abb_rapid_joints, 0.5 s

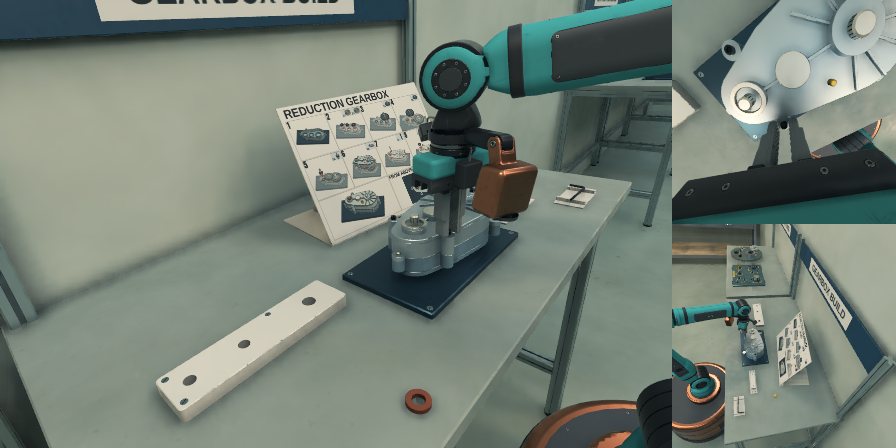R joints -17 -21 119 0 81 -141, 430 111 103, 1 0 -100, -38 -93 0, 15. Camera 181 633 382, 62 -66 -42, -75 -65 -8
MoveAbsJ [-16.8,-20.5,119.0,-0.2,81.1,-141.0], vmax, fine, tool0;
g_MoveTo 15.3;

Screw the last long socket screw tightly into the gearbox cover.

MoveAbsJ [-16.8,-20.5,118.9,-0.1,81.2,-149.6], vmax, fine, tool0;
